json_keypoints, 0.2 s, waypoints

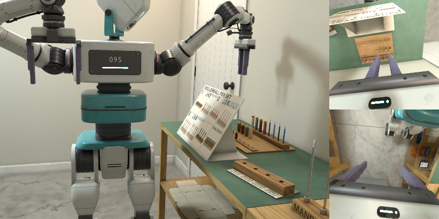R 350 -200 351, 0 0 -100, 0 100 0, 128. L -95 651 343, 0 0 -100, -100 -7 0, 30. Base. Camera 1437 -66 486, -96 20 -21, 20 98 3
{"right": {"points": [349.7, -200.1, 470.6, 349.6, -274.0, 350.6, 349.7, -126.0, 350.7]}, "left": {"points": [-95.3, 651.4, 462.9, -120.1, 649.7, 342.9, -70.5, 653.3, 342.9]}, "base": [0.0, 0.0, 0.000]}

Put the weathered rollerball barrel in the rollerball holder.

{"left": {"points": [-97.3, 664.1, 446.9, -122.1, 662.3, 326.9, -72.5, 665.9, 326.9]}, "base": [-0.1, 0.0, 0.000]}
